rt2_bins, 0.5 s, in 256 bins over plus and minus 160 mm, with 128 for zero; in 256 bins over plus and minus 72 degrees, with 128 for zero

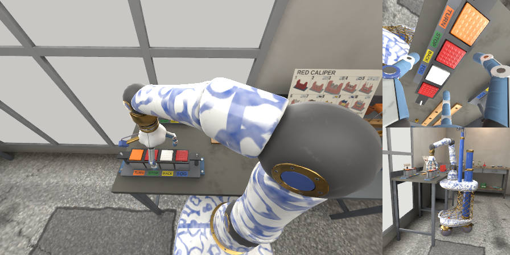R 284 279 979, 0 0 -100, 100 -2 0, 116, tips 0 -66 147, 57 33 147, -58 33 147. Base. Head 0 50. Camera 17 151 1440, 64 0 -77, 0 -100 0

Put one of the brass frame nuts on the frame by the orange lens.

0 136 104 141 128 128 136 92 128 138 129 118 123 128 137 123 128 128 128 128 128 128
